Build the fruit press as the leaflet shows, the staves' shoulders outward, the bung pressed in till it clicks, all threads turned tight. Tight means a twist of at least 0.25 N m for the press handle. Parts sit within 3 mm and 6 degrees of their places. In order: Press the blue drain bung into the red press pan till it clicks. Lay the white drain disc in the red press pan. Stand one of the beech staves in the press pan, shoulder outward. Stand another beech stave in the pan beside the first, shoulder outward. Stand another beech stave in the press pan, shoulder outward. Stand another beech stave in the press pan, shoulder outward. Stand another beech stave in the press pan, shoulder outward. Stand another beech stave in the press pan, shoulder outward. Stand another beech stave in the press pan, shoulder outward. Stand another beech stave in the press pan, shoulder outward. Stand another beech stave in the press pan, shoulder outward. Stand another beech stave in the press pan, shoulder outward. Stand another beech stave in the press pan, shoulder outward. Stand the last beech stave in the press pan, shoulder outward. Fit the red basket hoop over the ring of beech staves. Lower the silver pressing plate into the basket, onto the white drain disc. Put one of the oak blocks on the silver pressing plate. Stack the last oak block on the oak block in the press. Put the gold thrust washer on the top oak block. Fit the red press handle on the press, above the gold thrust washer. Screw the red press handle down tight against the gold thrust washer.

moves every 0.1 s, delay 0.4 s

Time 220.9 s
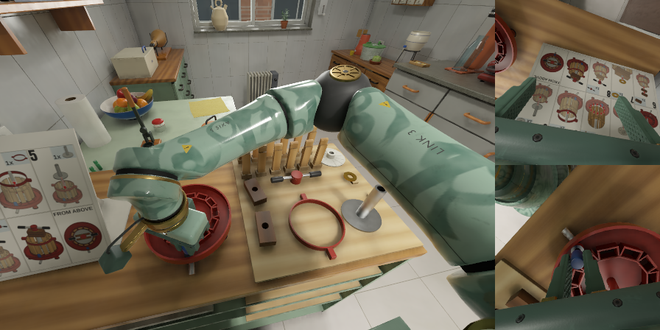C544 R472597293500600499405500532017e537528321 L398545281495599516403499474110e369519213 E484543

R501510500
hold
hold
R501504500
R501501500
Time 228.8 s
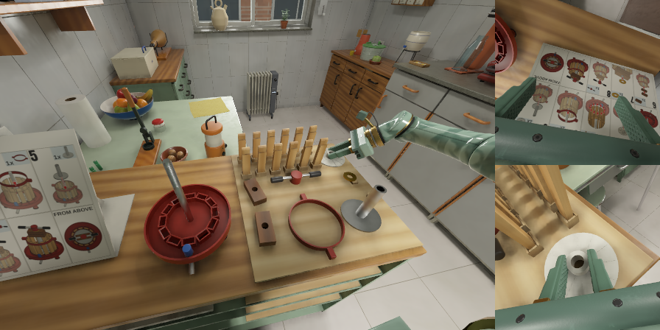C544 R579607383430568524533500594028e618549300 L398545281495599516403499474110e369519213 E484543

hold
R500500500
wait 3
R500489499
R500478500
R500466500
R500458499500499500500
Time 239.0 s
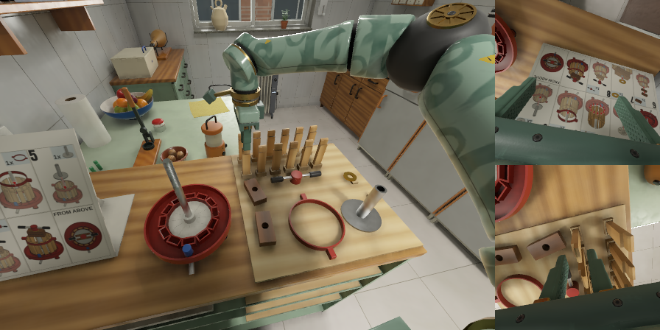C544 R502580359501600499482501598028e563511321 L398545281495599516403499474110e369519213 E484543

hold
R500500500500500500473
hold
hold
hold
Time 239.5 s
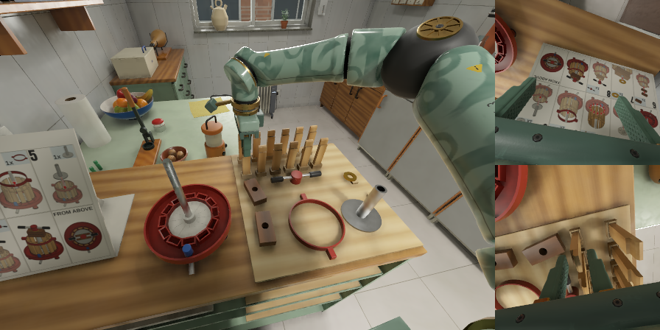C544 R502584359501600499482501598028e563514322 L398545281495599516403499474110e369519213 E484543

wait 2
R500490499
R500481499
R496474495500503500500
R490471489500507500500
R478472478500513500500
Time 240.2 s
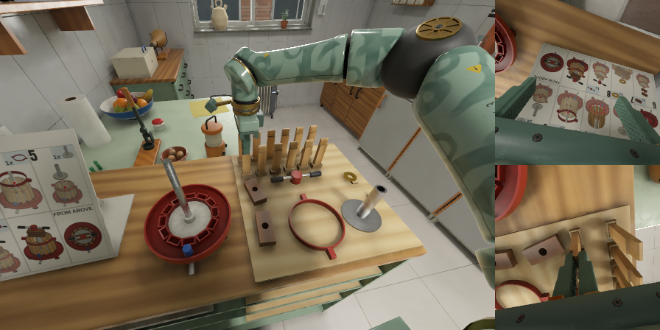C544 R502584359501600499482501598006e563515322 L398545281495599516403499474110e369519213 E484543

R467475468500518500500
R459479464501522500500
R455484464501525500500
R453490464500526500500
R453493464500527501500
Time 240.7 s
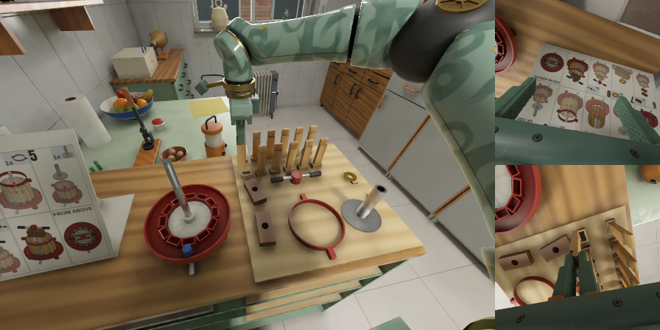C544 R497571354500600499493501600006e560507319 L398545281495599516403499474110e369519213 E484543

R454495462501527501500
R457497459501525500500
R464501455501523500500
R472506453501519500500e476496484
R485509458500514501500e487496490
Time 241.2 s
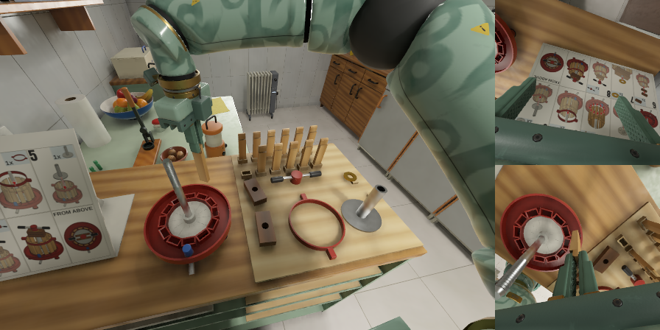C544 R472563334501600500540499592006e541503314 L398545281495599516403499474110e369519213 E484543

R496511466500508501500e496500498
R501513478499504500500
R502515488499501500500
R502513495
R501509499
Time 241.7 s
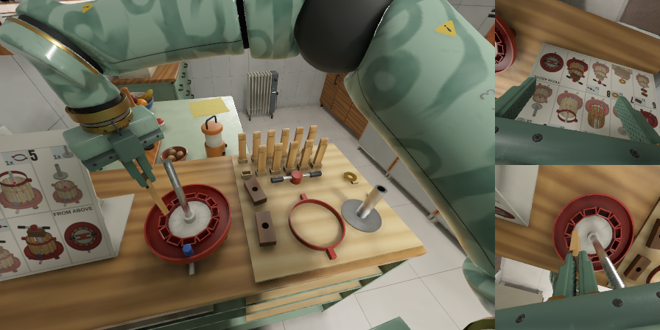C544 R455565311502600502572497569006e526501306 L398545281495599516403499474110e369519213 E484543

R501504500
hold
hold
R500500500
R501502500500501500500
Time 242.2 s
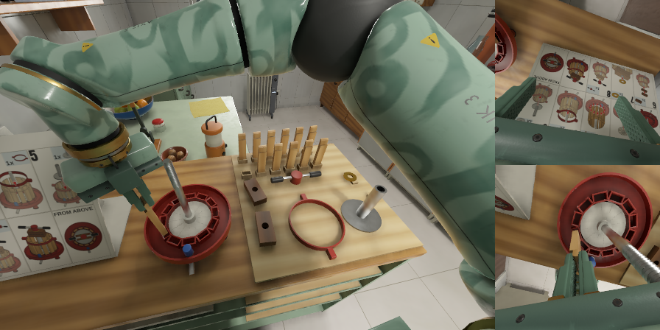C544 R455572304502600501574498567006e525504307 L398545281495599516403499474110e369519213 E484543

R501504500
R500505500
R500505500
R500504500
R501505500
R501505499
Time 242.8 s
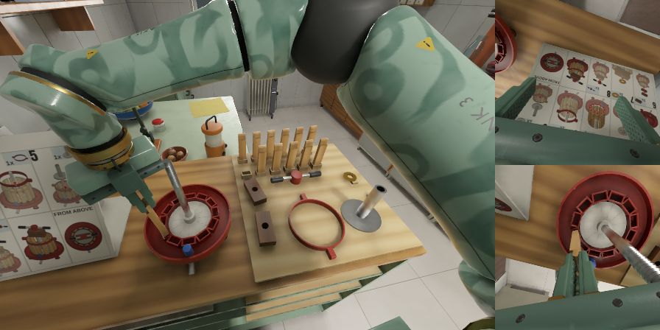C544 R455574304502600501575498566006e525505308 L398545281495599516403499474110e369519213 E484543

R501505499
R500505500500500500516
hold
hold
hold
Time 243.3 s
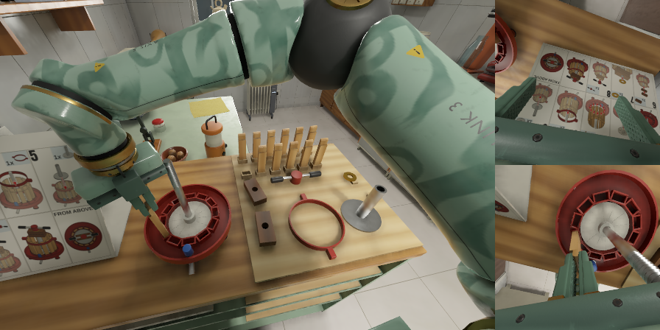C544 R455577304502600501575498566006e525506309 L398545281495599516403499474110e369519213 E484543

hold
hold
hold
hold
hold
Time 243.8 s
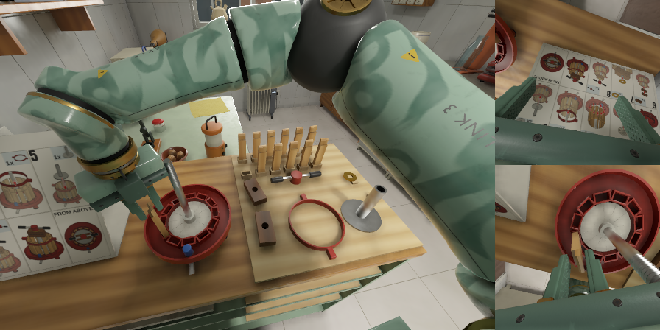C544 R455578304502600501575498566022e525507309 L398545281495599516403499474110e369519213 E484543

R501490499
R501480501500499500500
R500478511500496500500
R500480525500493500500
R503484542500488500500
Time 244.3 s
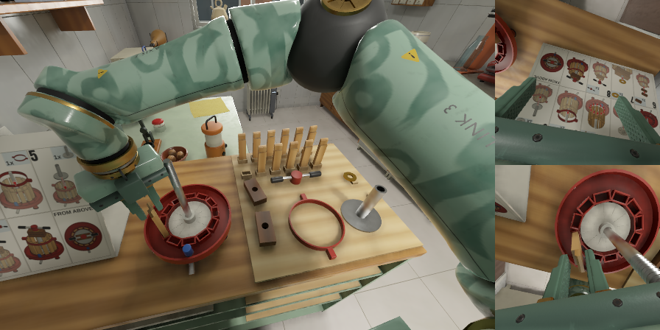C544 R455578304502600501575498566022e525507309 L398545281495599516403499474110e369519213 E484543

R508487555500483500503
R514491560500479500500
R519495561500476500500
R525497559500475500500
R530499558500474501500
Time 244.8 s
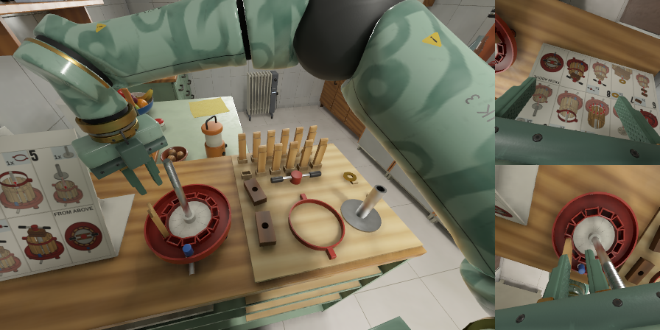C544 R456568315502600501567498575022e526504308 L398545281495599516403499474110e369519213 E484543

R535501555500474501500
R539504551500475500503
R544506547501477500500
R546508542501479500500
R543510534500483500500
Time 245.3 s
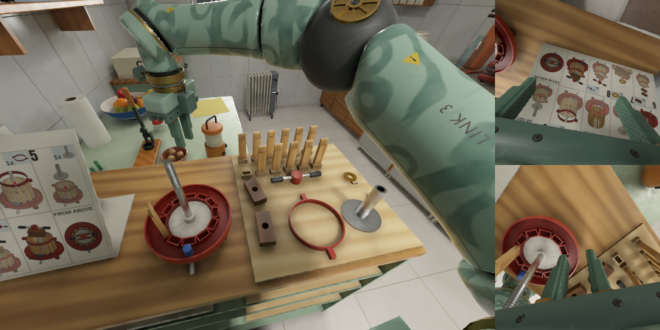C544 R467565348500600500527500596025e530509313 L398545281495599516403499474110e369519213 E484543

R537513525500489499500
R527515516501494499500
R517516509
R508513503
R502510500
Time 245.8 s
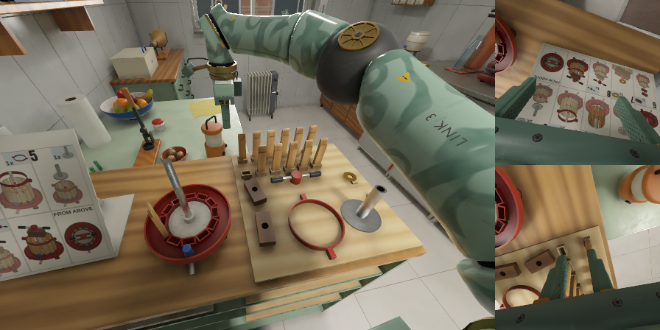C544 R490569373499600499486501599028e539516319 L398545281495599516403499474110e369519213 E484543

hold
hold
hold
R500509500
R500518500
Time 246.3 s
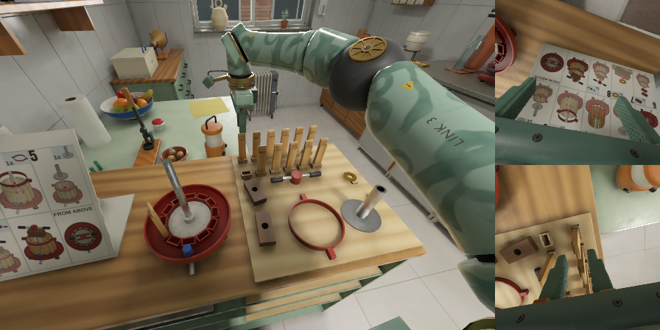C544 R499577378500600499481501598028e544519321 L398545281495599516403499474110e369519213 E484543

R501517499
R500511499
R500505499500501500500
hold
hold
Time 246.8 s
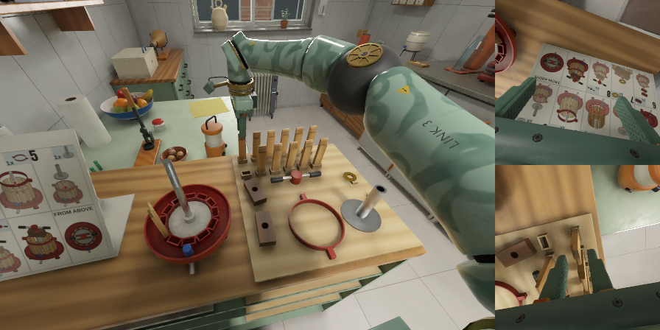C544 R499581378500600500481500598028e545521322 L398545281495599516403499474110e369519213 E484543

R500500500500500500472
hold
hold
hold
hold
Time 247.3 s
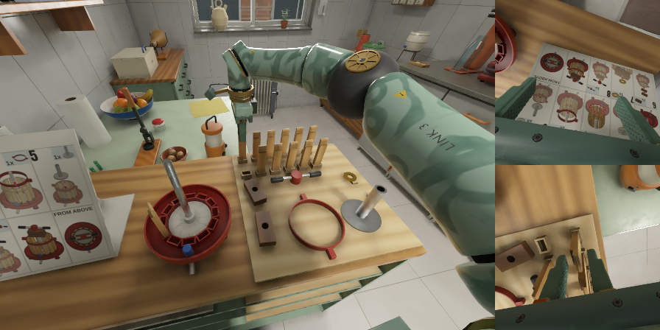C544 R499585377500600499482501598028e545523322 L398545281495599516403499474110e369519213 E484543

hold
R500489499
R500478498
R496470488500502500500
R490468475500504500500
R486471460500507500500
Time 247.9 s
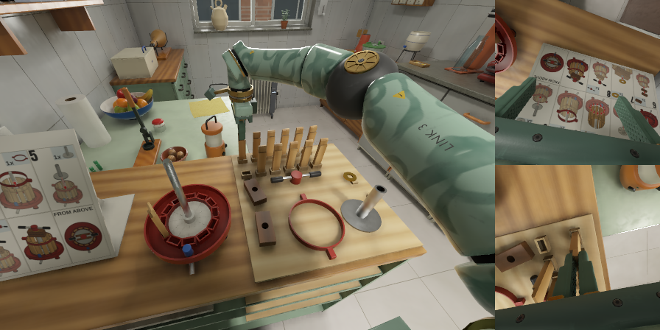C544 R499584377500600499482501598006e545523322 L398545281495599516403499474110e369519213 E484543

R483477448500509500500
R483483441500510501500
R484487438499512501500
R484490438499512500500
R484493438499512500500
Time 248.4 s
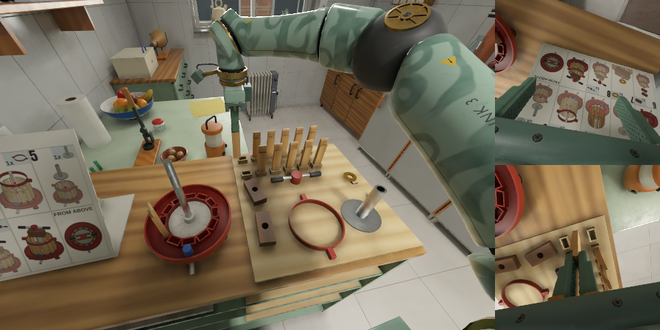C544 R494569364500600500490500599006e550511320 L398545281495599516403499474110e369519213 E484543

R483496438499512500500
R480498438500512500500
R475501441500511500500e475492491
R469504446499510500500e467495490
R464508456499508500500
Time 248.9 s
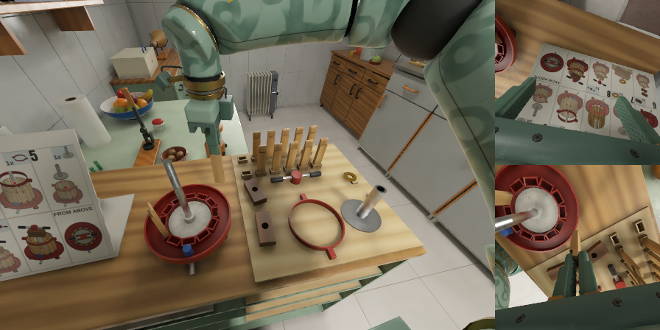C544 R485563331500600501512499599006e555500316 L398545281495599516403499474110e369519213 E484543

R463511468500505500500
R472515481
R484517492
R493514498
R498509499
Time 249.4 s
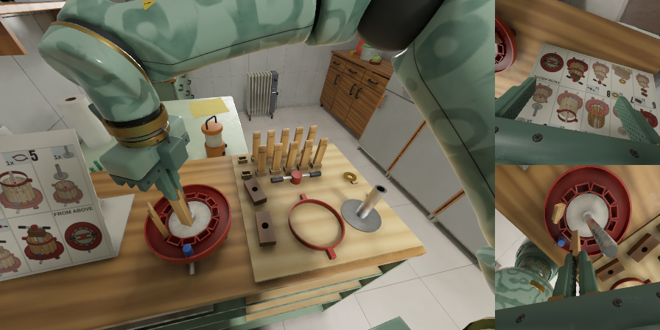C544 R468565303502600502529498596006e541497311 L398545281495599516403499474110e369519213 E484543

R500505499
hold
hold
hold
R501500500500501501500
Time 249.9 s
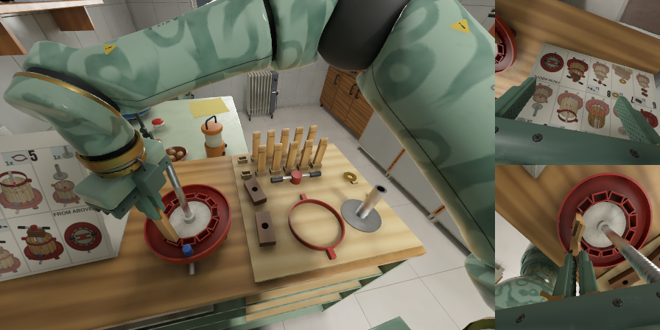C544 R462572300501600502530498595006e531502309 L398545281495599516403499474110e369519213 E484543

R501501501
R501503501
R500504500
R500505499
R500505499
R500505500
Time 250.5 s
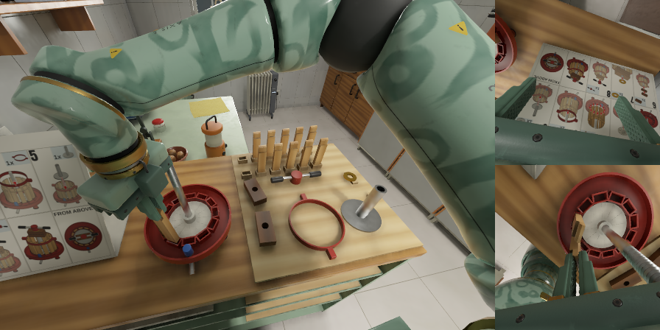C544 R462573300500600502531498595006e532502310 L398545281495599516403499474110e369519213 E484543

R500505500
R501505500
R501505500500500500516
hold
hold
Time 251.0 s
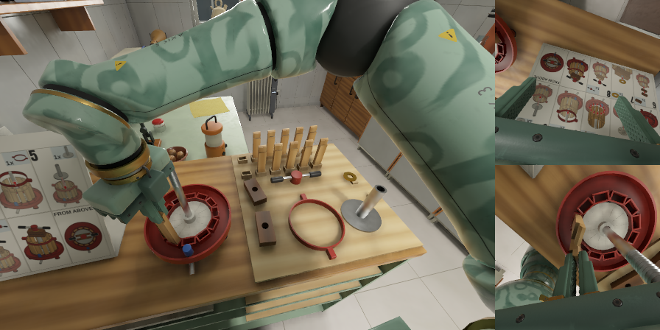C544 R462576300501600502531498595006e531504311 L398545281495599516403499474110e369519213 E484543

hold
hold
hold
R500491499
R501482499
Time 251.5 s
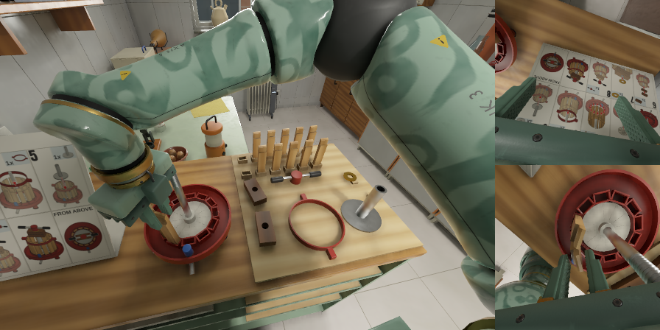C544 R462578300501600501531499595022e531505311 L398545281495599516403499474110e369519213 E484543

R510479502500499500500
R521480506500497500500
R536483514499494500500
R547487522499492500503
R551491529500490499500
R550494534500489499500
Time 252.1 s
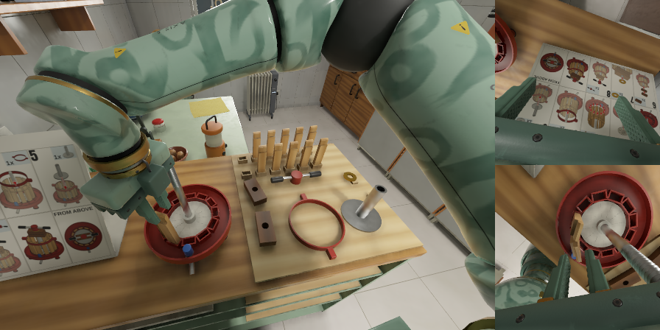C544 R464572300501600502531498595022e534501311 L398545281495599516403499474110e369519213 E484543

R547496538499488499500
R544499543499487499500
R540502548500487499500
R535503551500488499503
R530506553500489499500
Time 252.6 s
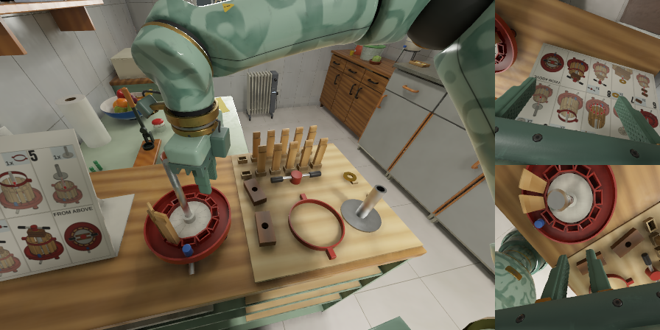C544 R488565313500600501515499599025e559498314 L398545281495599516403499474110e369519213 E484543

R525509555500490499500
R519512553500491499500
R513515547500493500500
R507517534
R503517520
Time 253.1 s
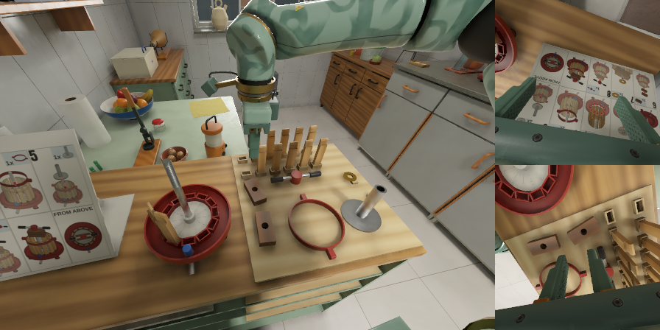C544 R508566339500600499492501600028e576502315 L398545281495599516403499474110e369519213 E484543

R501514509
R500510502
hold
hold
hold
